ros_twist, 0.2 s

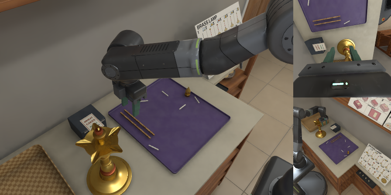R 609 137 280, 0 0 -100, -98 19 0, 48. Base. Camera 265 489 835, 43 -54 -72, -78 -63 1

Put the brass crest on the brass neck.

twist: {linear: {x: -0.001, y: -0.253, z: -0.111}, angular: {x: 0.00, y: 0.00, z: 0.00}}
gripper: {position: 0.048}
cmd_vel: {linear: {x: 0.000, y: 0.000}, angular: {z: 0.00}}
